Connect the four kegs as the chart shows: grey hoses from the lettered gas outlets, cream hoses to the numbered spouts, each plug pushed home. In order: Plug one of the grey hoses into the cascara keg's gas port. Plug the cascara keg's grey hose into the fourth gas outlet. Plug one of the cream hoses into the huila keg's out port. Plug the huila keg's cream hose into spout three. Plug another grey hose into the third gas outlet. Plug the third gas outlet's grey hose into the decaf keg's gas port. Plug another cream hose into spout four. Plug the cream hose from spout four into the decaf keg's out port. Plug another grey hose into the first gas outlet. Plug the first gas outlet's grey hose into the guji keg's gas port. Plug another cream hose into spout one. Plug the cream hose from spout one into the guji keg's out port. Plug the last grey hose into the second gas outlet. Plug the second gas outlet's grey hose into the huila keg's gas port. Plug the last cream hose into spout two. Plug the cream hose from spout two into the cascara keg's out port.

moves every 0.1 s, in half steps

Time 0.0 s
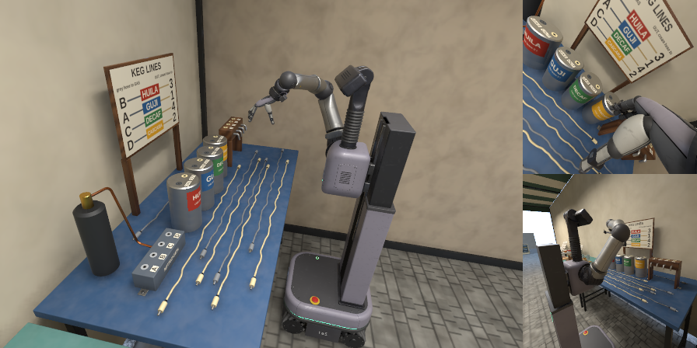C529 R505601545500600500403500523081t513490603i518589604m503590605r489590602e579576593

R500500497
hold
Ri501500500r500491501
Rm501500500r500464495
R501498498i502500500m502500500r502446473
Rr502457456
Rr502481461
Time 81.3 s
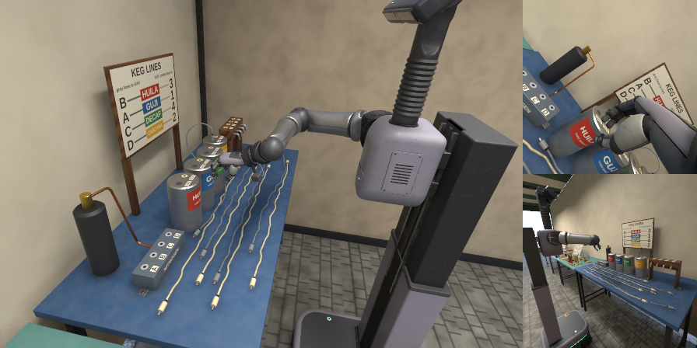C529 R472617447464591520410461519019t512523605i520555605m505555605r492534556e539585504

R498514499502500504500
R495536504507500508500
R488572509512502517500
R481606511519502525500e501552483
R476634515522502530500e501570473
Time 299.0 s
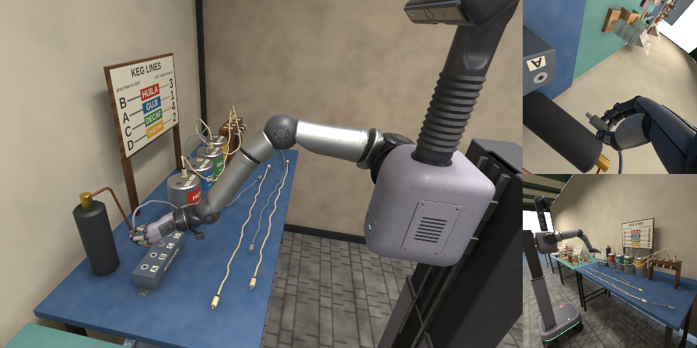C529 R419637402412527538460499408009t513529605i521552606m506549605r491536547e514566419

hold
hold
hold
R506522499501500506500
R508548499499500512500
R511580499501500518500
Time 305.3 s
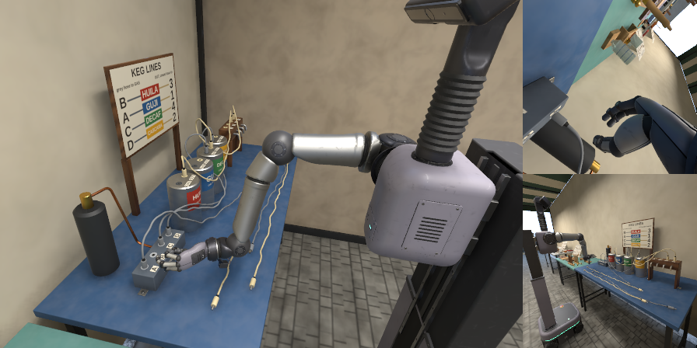C529 R439650395409512539460492409025t513521604i520558605m505558605r492533556e513577419

R517484501487508487500t501507499i499498500m500496499r500500499
R533470503474516475500t500502500i499500500m500499499r500501500
R548458507460524464500t500508499i499497500m500496499r500501499
R561448506450530454500t499499501i500498501m500500501r500500501
R567442508443534449500t500503499i500498500m500498500r500499500e530406563
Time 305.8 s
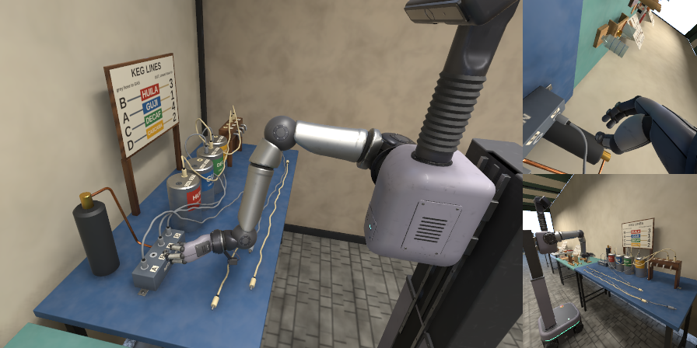C529 R445646396417534544449483416016t513527604i519556605m505554605r492534555e515567424

R570440508441536445500t500497501i501499500m500501501r500500501e541404572
R571438506439536445500
R571438506440538447500
R572438508439542451500
R571442509444550457500
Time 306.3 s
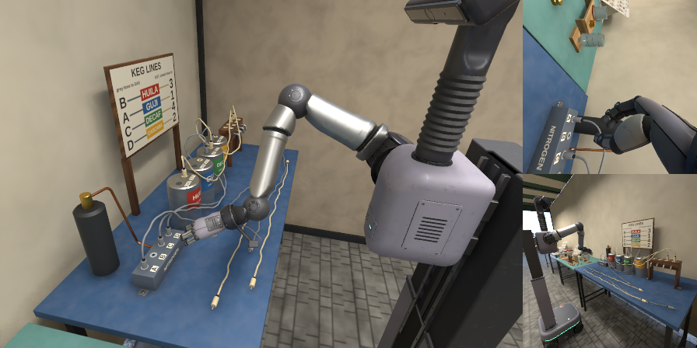C529 R459636397447575539423476440019t513524605i520555605m505555606r492534556e524549436

R571442512448560465500
R573446513455568470500
R573446516458574476500e539454518
R573448516463578476500e537462518
R572448518464580478500
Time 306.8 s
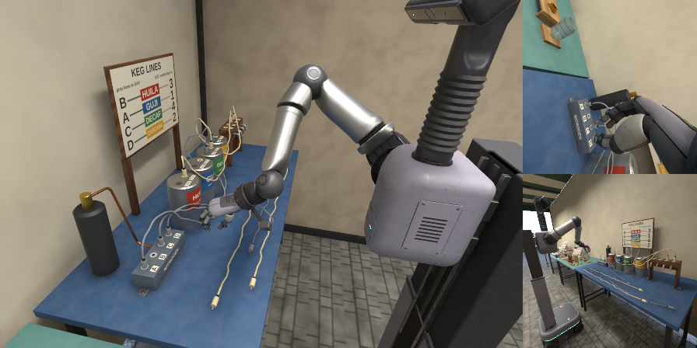C529 R474626399477594527403480487019t513524605i520555605m505555606r492534556e533539441

R572450518466578479500
R568452517469574481500
R557462514475562483500
R543470510481546488500
R526482505489528491500
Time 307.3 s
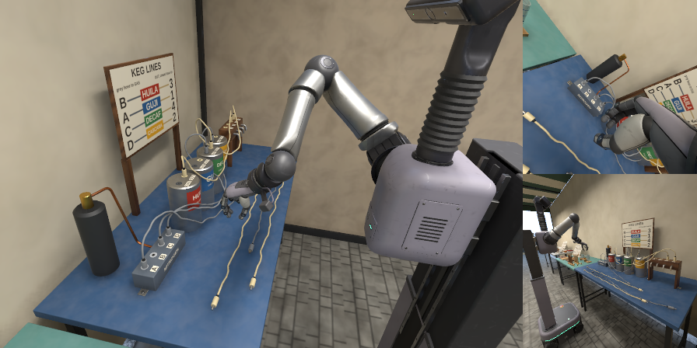C529 R487618402497599512406493534019t513524605i520555605m505555606r492534556e539534445

hold
hold
hold
hold
hold
B500498500
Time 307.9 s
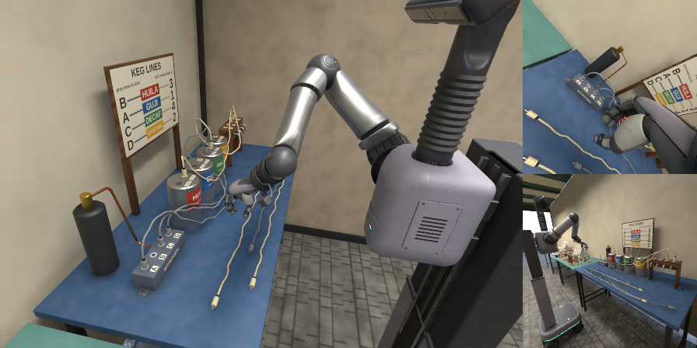C529 R489617402500600509408496540019t513524605i520555605m505555606r492534556e540533445

B501493500
B501487500
B502480500
B502472500
B503465500
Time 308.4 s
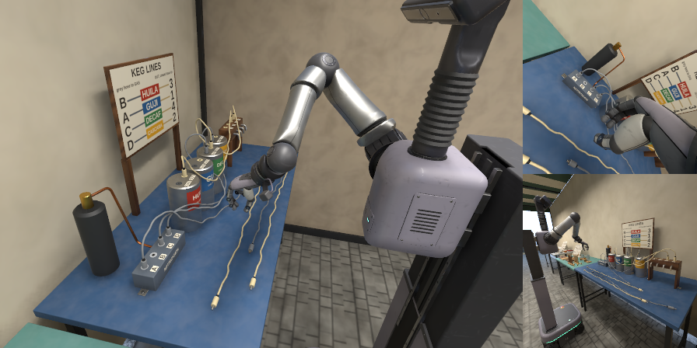C529 R490617409500600510408496540019t513524605i520555605m505555606r492534556e541533453

B503459500
B504454500
B505448500
B505443500
B506438500
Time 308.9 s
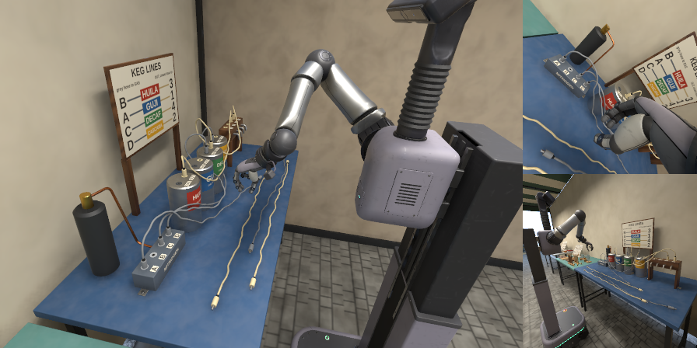C529 R493617434500600510408496540019t513524605i520555605m505555606r492534556e544533478

B506434500
B506431501
B506428501
B507426500
B507425500
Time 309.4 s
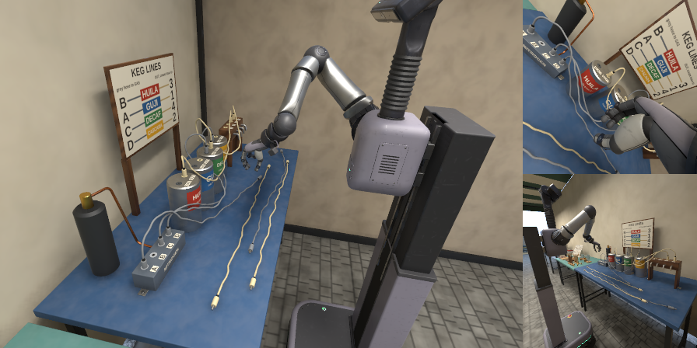C529 R497617471500600510408496540019t513524605i520555605m505555606r492534556e548533514

B506425500
B506424500
B507425500
B507426500
B506429500
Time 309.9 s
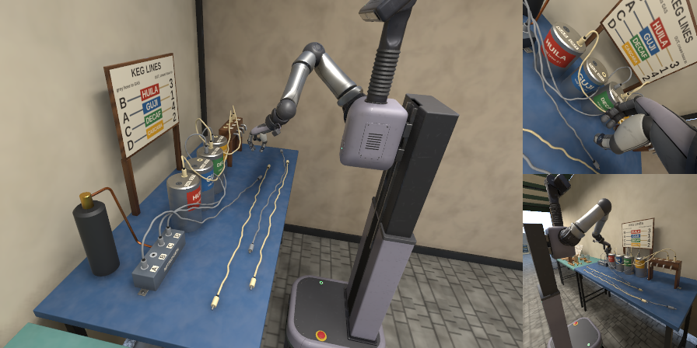C529 R502617510500600510408496540019t513524605i520555605m505555606r492534556e553533553

B506432500
B506435500
B505439501
B505444501
B505449500
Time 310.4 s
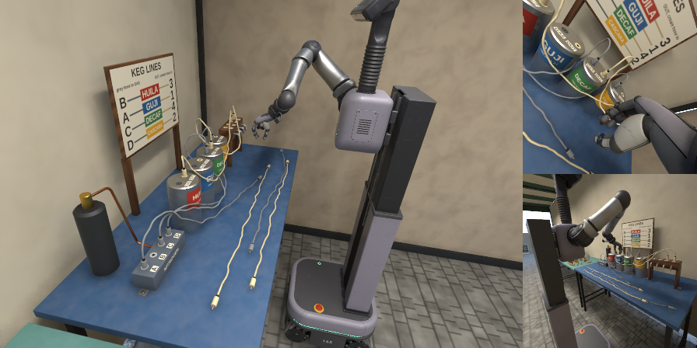C529 R505617543500600509408496539019t513524605i520555605m505555606r492534556e557533586

B504454500
B503461500
B503467500
B502474500
B502481500
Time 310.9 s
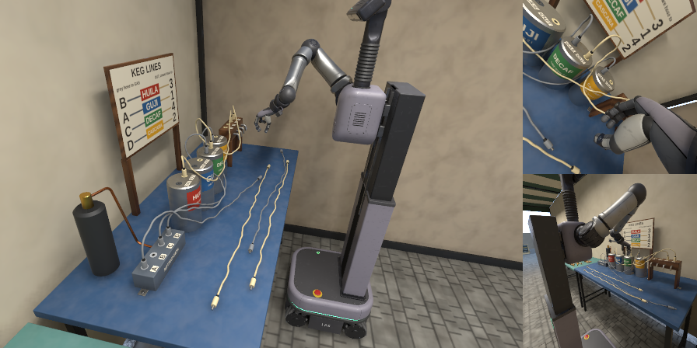C529 R508617562500600509408496539019t513524605i520555605m505555606r492534556e559533605

B501488500
hold
hold
hold
hold
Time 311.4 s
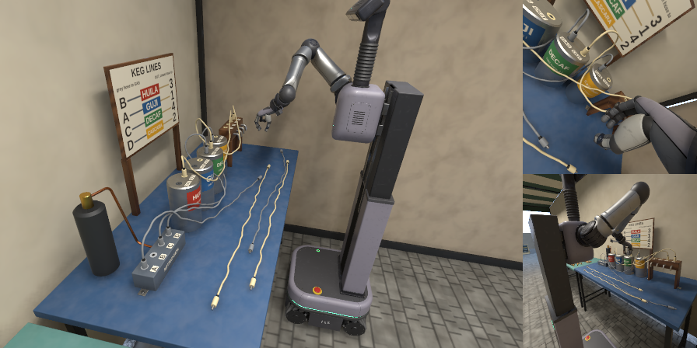C529 R508617565500600510408496539019t513524605i520555605m505555606r492534556e559533608

hold
hold
hold
hold
R500514497
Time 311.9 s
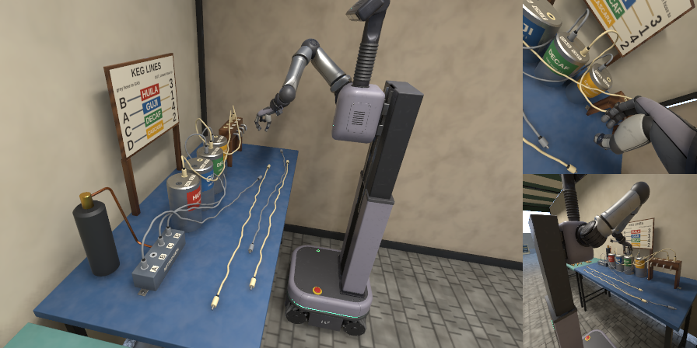C529 R508617565500600510408496539019t513524605i520555605m505555606r492534556e559533608

R501532498500502500500
R501564498
R500592497500504500500
R500618497500506500500
R500634497500506500500
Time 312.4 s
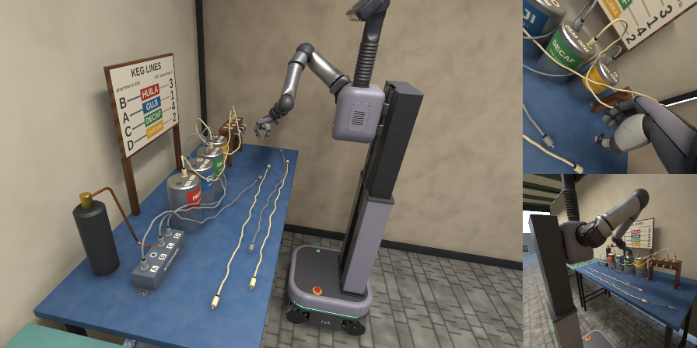C529 R508629565500600510409496541019t513524605i520555605m505555606r492534556e553539605

R501644498500506500500e430596469
R501646498500506500500e435606470
R501642498499506502500e445608473
R501630498499506502500e455604470
R501606498e468586476
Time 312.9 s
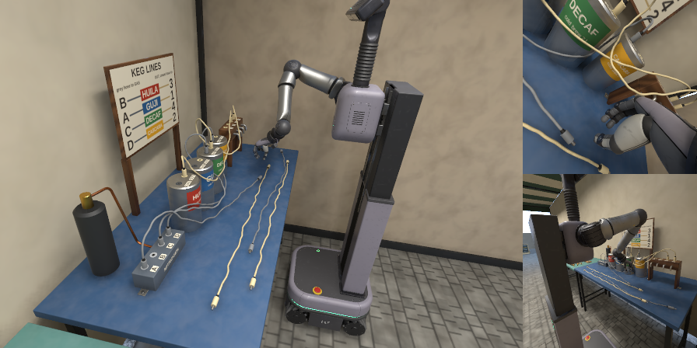C529 R507656565501600509411497545019t513524605i520555605m505555606r492534556e540558600

R501578498500504500500
R503546500
hold
R501508498
hold
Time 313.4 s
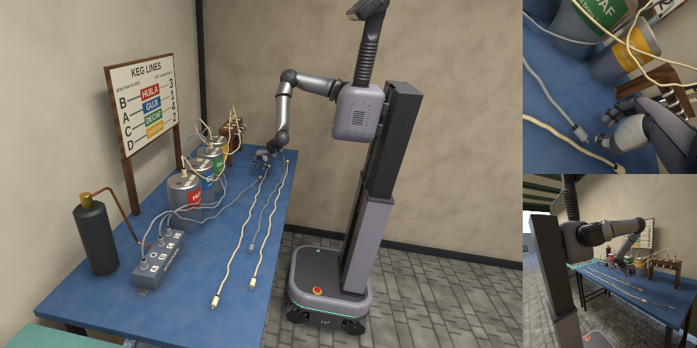C529 R508667565501600509412497547019t513524605i520555605m505555606r492534556e537566597

hold
hold
R501510498
R501524498
R501546498
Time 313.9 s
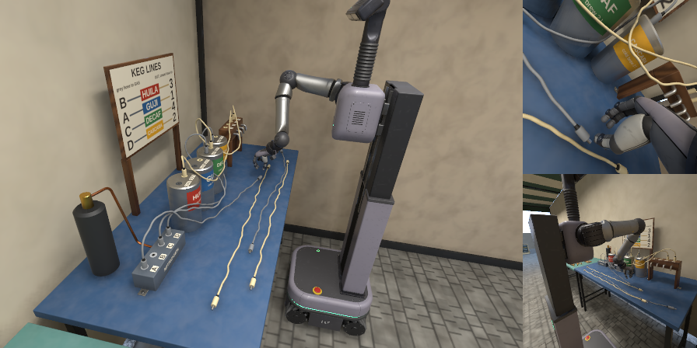C529 R507669565501600509412497547019t513524605i520555605m505555606r492534556e537567597

R501562498500498500500
R501566498
R501558498
R501546498
R501534498
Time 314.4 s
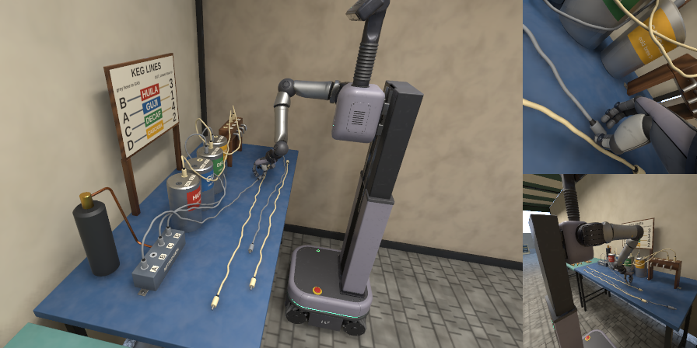C529 R507680565501600509411497546019t513524605i520555605m505555606r492534556e536576594

R501526498
R501518498
hold
Rt502499500
R500516503502500501500
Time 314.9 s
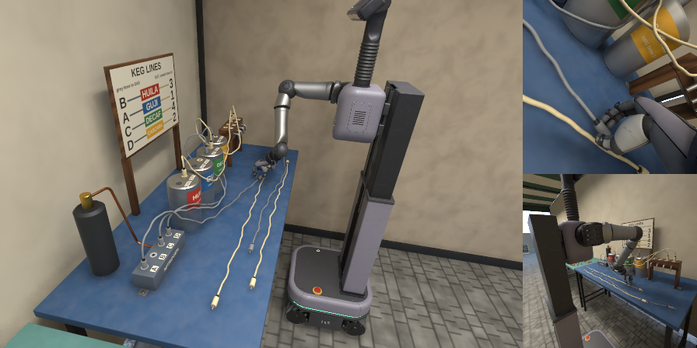C529 R508681565501600509411497546018t511525604i520555605m505555606r492534556e535577593

Rt503498500
hold
Rt504498501
hold
R502512504
R502504504t505498502
R500500503t503502501i500495500m500494499
R500500503t501503501m500494500
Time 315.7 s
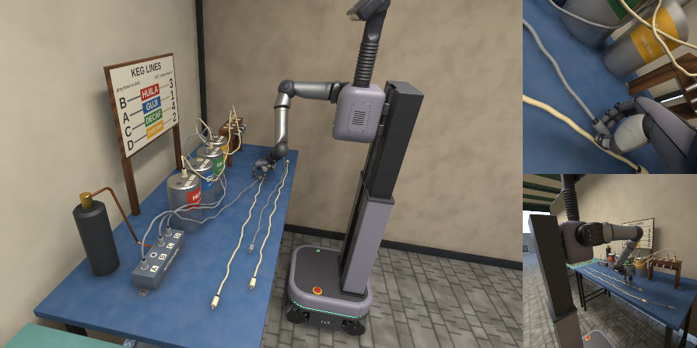C529 R508681565501600509411497546016t512525604i520553605m505552605r492534556e536577594

Rt500504500i500495500m500495500
Rt500505500i500495500m500495500
Rt500501500i500499500
Rt501509498i499496499m500496498r500500499
Rt502517494i498492497m500492496r500500497
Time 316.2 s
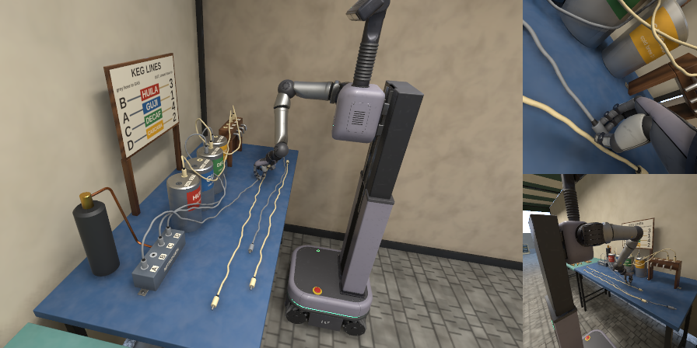C529 R507681565501600510411496546011t512526605i520549606m505549606r492534555e535577594

Rt503524491i498489496m500490495
hold
Rt502519494i498491497m499491496r500500498
Rt501513496i498494498m499494497r500500498
Rr500500498
hold
Rr500501498
hold
R500500500
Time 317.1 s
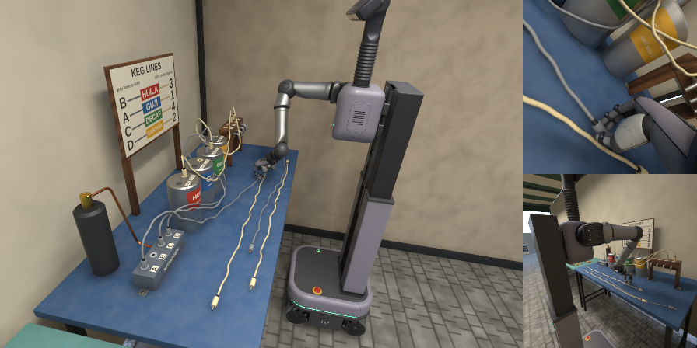C529 R508681565500600510411496546010t512527605i520549606m506549605r492535550e535577594

R500494500
R500486500500502500500
R497476500500506500500
R497470500500514500500
R494470501498526499500e502490504
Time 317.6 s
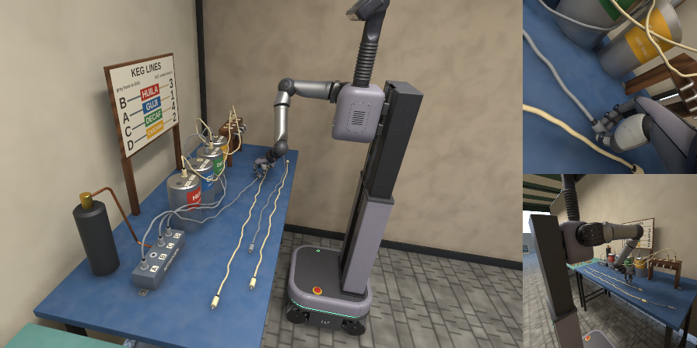C529 R507678565501600509413496550010t512527605i520549606m506549605r492535549e536575594

R493476502498538499500e501498506
R489486504498548499500
R489498504500552497500
R489510504500550497500
R492518501498542499500
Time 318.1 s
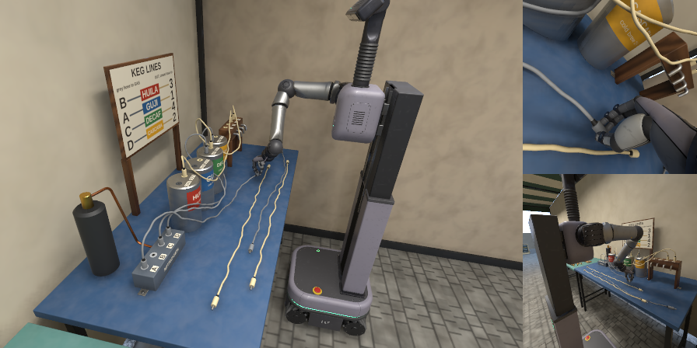C529 R505676566505600508432498573010t512527605i520549606m506549605r492535549e535577594

R494526501500528500500
R497526500500518500500
R500524500
R501516498
hold
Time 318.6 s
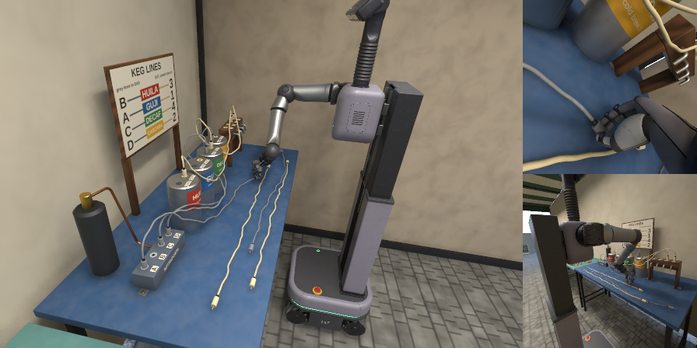C529 R505681567506600507440498580010t512527605i519549606m506549605r492535549e535582591

R501504498
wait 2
Rt501511497i500495498m499495498
Rt500505499i500498499m500498499
Rt500499500i500501500m500501500
Rt500498500i499502500m500502500
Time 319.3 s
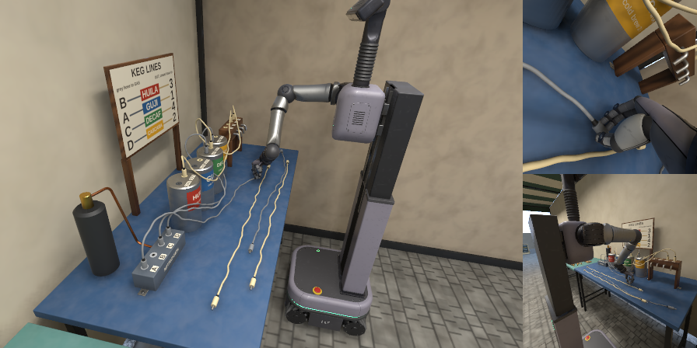C529 R505681567506600507440498580012t512526605i520550605m506550605r492535549e535582591

Rt500497500i499503500m500503500
Rt500496500i500504500m500504500
Rt501496500i500505500m500506500r500499502
Rt501499500m500504500r500499504
Rr500499504
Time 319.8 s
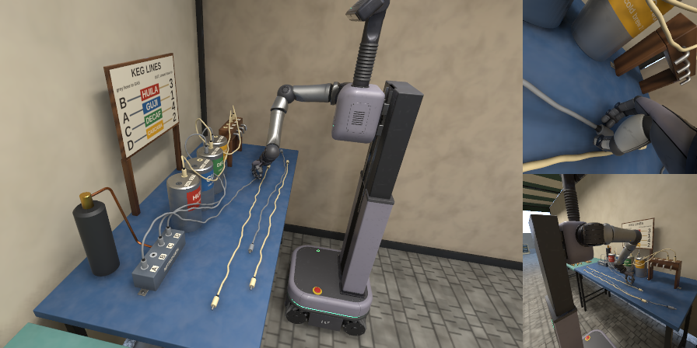C529 R505681567506600507440498580023t512521605i519556605m506556605r492534551e535582591

Rr500500504
Ri501500500
R500490500
R500478500
R500456500
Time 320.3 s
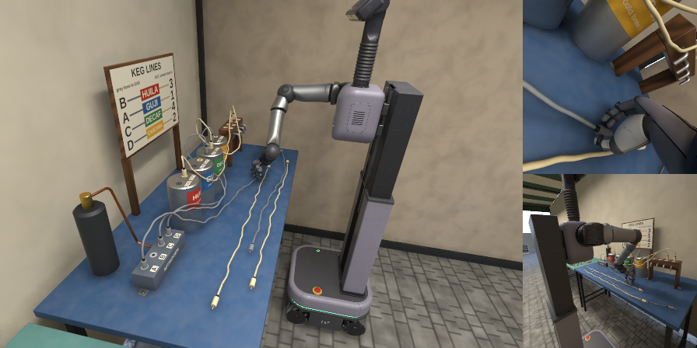C529 R505680567506600507440498580022t512522605i520556605m506556605r492534555e535581591

R501440498
R501436498
R501444498
R501462498
R501478498
